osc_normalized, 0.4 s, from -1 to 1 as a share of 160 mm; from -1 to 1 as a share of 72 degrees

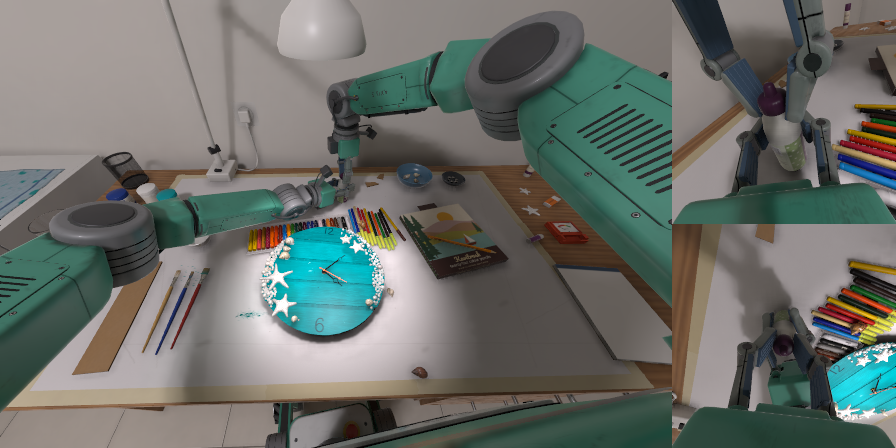R 669 -135 90, -1 0 -100, -99 -12 1, 21. L 677 -148 51, 48 -85 -23, -87 -50 0, 21. Base. Head -10 48. Camera 123 -14 497, 66 -11 -74, -17 -99 0

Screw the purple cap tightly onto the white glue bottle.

[0.000, 0.000, 0.000, 0.000, 0.000, 0.000, 1.00, 0.001, 0.002, -0.004, 0.000, -0.005, -0.001, 0.03, 0.000, 0.000, 0.000, 0.000, 0.000]
